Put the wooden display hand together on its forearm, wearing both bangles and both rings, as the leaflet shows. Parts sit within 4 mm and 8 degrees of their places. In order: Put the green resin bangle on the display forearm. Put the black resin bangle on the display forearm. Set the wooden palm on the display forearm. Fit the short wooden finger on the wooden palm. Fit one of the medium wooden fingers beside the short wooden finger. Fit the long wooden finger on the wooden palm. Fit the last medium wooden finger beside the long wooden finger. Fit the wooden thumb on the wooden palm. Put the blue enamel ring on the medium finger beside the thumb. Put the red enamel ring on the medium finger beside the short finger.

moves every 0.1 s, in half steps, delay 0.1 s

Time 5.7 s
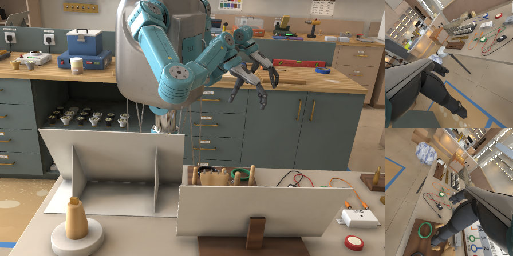C523 R559602549498600498593501464096t515488623i521606624m504606625e498573500 L586603623500600500408500538096t515512623i521394624m504394625e533609669

R496516502488480513500
R494520503484476516500e509504507
R492524503482470520500e513506512
R492528503479464524500e515504510
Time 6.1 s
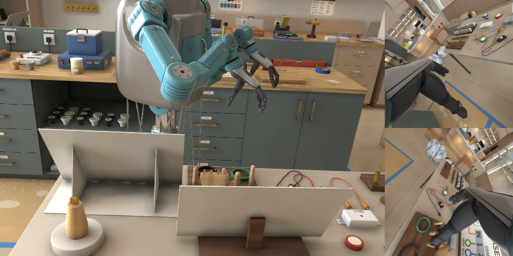C523 R558606549488598486598509480096t515488623i521606624m504606625e501573501 L586603623500600500408500538096t515512623i521394624m504394625e533609669

R490530501477460525500e517500508
R488530501474454529500e519500510
R488532499474450531500e519500512
R488532497474444533500e519500512
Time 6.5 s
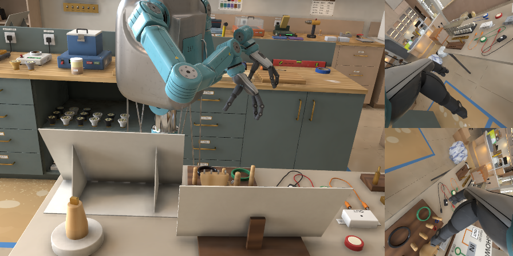C523 R555612548477590463596528509096t515488623i521606624m504606625e504573503 L586603623500600500408500538096t515512623i521394624m504394625e533609669

R489532495473440537500e522500515
R489530495473436539500e526498517
R491530493473432541500e526496517
R493528493473428543500e526496519
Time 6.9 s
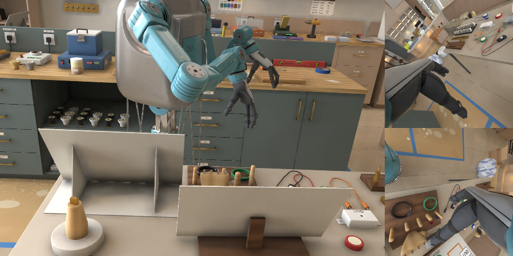C523 R553617546477575439576553537096t515488623i521606624m504606625e508573505 L586603623500600500408500538096t515512623i521394624m504394625e533609669

R495528491474426545500e526496519
R497526490476426548500e526496519
R501524488478424550500e526496519
R503522488482424550500e526494519
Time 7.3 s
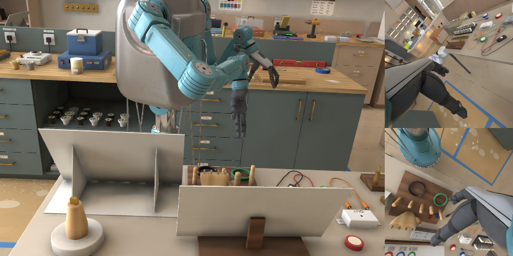C523 R553623543497555416521582553096t515488623i521606624m504606625e515572511 L586603623500600500408500538096t515512623i521394624m504394625e533609669

R505522491484424552500e526494519
R507522491486424553500e526494521
R509520489488426553500e524492521
R511520489489430555500e523492523
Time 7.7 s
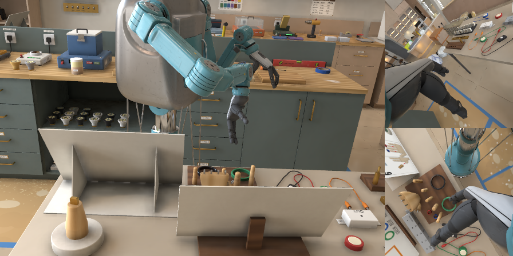C523 R555627541524549416462584539096t515488623i521606624m504606625e520570515 L586603623500600500408500538096t515512623i521394624m504394625e533609668

R511518491489432555500
R511518491492436553500
R511518491496440552500
R509518493498444552500
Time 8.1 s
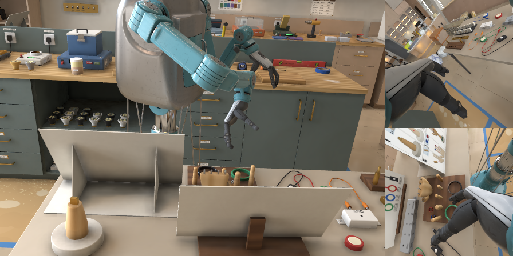C523 R559631539540558429421562506096t515488623i521606624m504606625e525568519 L586603623500600500408500538096t515512623i521394624m504394625e533609669

R509516493498446550500
R509514493498450548500
R507512493499456546500
R505510493499462542500
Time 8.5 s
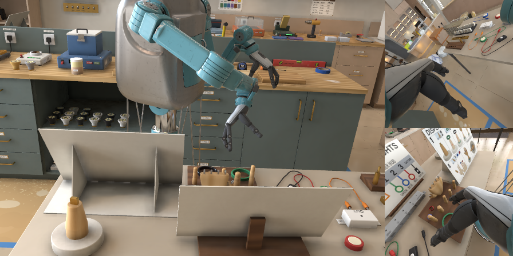C523 R560635538540571442408531474096t515488623i521606624m504606625e528566523 L586603623500600500408500538096t515512623i521394624m504394625e533609669

R505508493499466540500
R505508493500470536500
R503506494502474530500
R503504494503480527500
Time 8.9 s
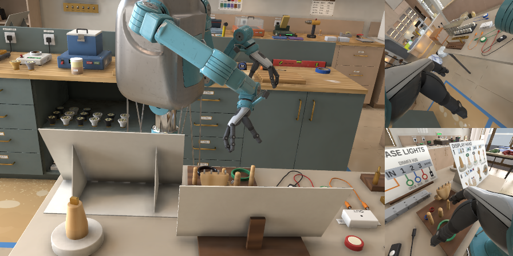C523 R561637537532581451412507453096t515488623i521606624m504606625e530565526 L586603623500600500408500538096t515512623i521394624m504394625e533609669

R503504494501484522500
R500502496500486518500
R500500498501490512500
R500500498501494508500
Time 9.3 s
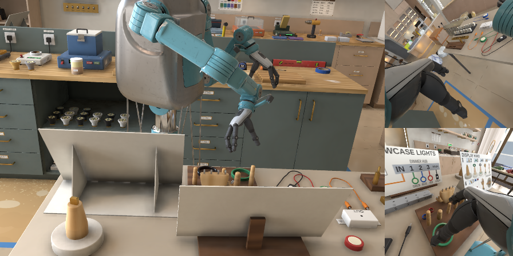C523 R561638536526585454416496445096t515488623i521606624m504606625e531565527 L586603623500600500408500538096t515512623i521394624m504394625e533609669

hold
hold
R500522502t500501500i500499500m500499500
R498546502t500505501i500495501m500495500
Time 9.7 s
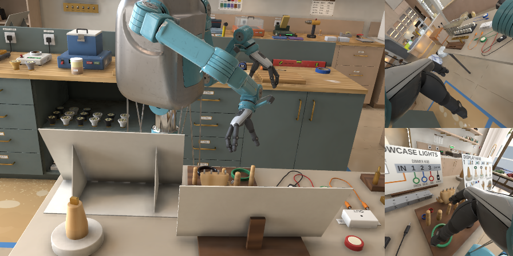C523 R561638536524586455417494444096t515488623i521606624m504606625e531565528 L586603623500600500408500538096t515512623i521394624m504394625e533609669

R498572502i500494501
R498584504498500498500t500504501m500495500
R498586504t500505501i500497501m500499500
R498576504t500501500i500499500m500498500
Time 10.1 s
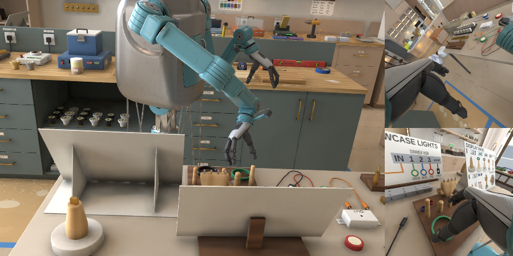C523 R560653537525585454417494444092t515493624i521599625m504601625e530572534 L586603623500600500408500538096t515512623i521394624m504394625e533609669

R498560502i500501500
R500542500t500499500i500501500
R500522500
hold
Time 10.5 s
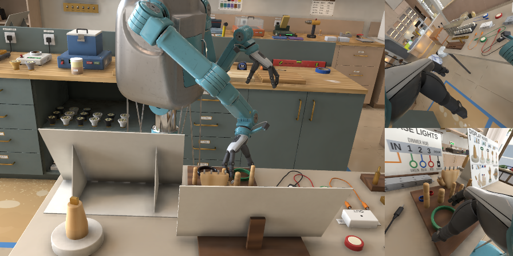C523 R560665537525585454417494444090t515494624i521600626m504599625e528581543 L586603623500600500408500538096t515512623i521394624m504394625e533609669

hold
hold
Rt500502500m500493500
Rt501506500m500492500
Rt501507501m500492500
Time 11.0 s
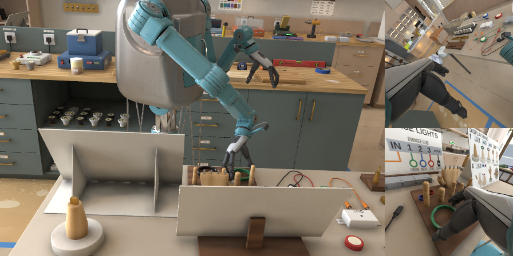C523 R560665537525585454417494444089t515495625i521599626m504598625e527581543 L586603623500600500408500538096t515512623i521394624m504394625e533609669

Rt501508501m500492500
Rt501508500m500493500
Rm500493500
Rt501506499m500492499
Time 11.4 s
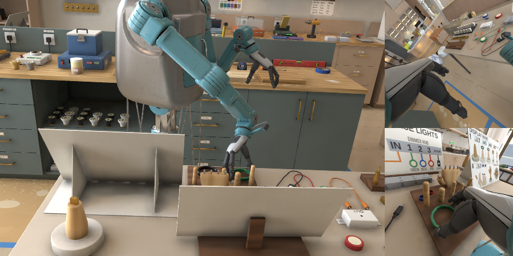C523 R560665537525585454417494444076t517503625i521599626m504589625e527581543 L586603623500600500408500538096t515512623i521394624m504394625e533609669

Rt501508499
Rt501512500
Rt500516500
hold
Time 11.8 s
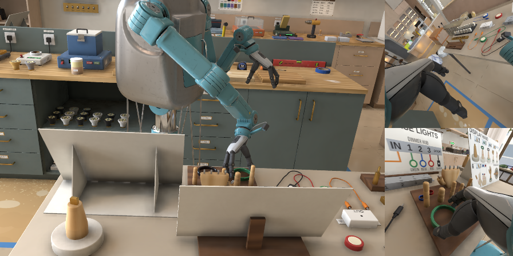C523 R560665537525585454417494444075t518504624i521599626m504588625e527581543 L586603623500600500408500538096t515512623i521394624m504394625e533609669

Rt499513499m500491499
hold
R500488500500502500500
R500470500500504500500
